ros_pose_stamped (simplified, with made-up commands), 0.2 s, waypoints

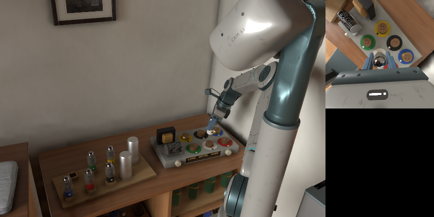R 601 -308 150, 26 26 -93, 70 -72 0, 35. Base. Camera -322 501 921, 74 -45 -50, -50 -87 3
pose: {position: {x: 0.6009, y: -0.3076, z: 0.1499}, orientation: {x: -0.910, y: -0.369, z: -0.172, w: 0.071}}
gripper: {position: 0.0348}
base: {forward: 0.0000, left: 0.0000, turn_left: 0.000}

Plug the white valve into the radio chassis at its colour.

pose: {position: {x: 0.5993, y: -0.3074, z: 0.1441}, orientation: {x: -0.911, y: -0.367, z: -0.172, w: 0.070}}
gripper: {position: 0.0012}
base: {forward: -0.0001, left: 0.0000, turn_left: 0.000}
